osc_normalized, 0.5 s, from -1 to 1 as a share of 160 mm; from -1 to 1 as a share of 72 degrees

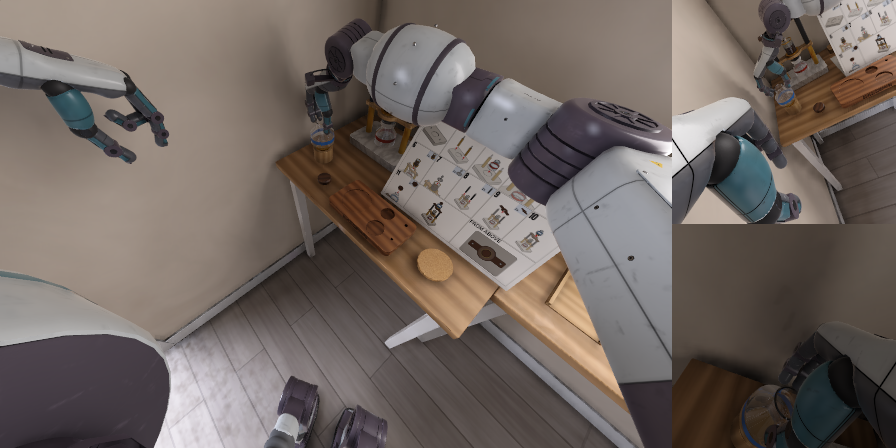R 822 303 140, -1 1 -100, 64 77 0, 56, tips 22 21 153, 30 96 154, 6 98 154. L 420 479 293, 0 0 -100, -94 35 0, 22, tips 21 -29 154, 22 -87 155, 9 -55 93. Base. Camera 220 25 555, 52 19 -83, 35 -94 0

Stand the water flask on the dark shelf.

[0.000, 0.000, 0.000, 0.000, 0.000, 0.000, 0.27, -0.001, 0.034, -0.001, -0.001, -0.050, 0.001, 0.001, -0.052, 0.001, 0.000, 0.000, 0.000, 0.000, 0.000, 0.000, 0.64, 0.000, 0.000, 0.000, 0.000, 0.000, 0.000, 0.000, 0.000, 0.000, 0.000, 0.000, 0.000]
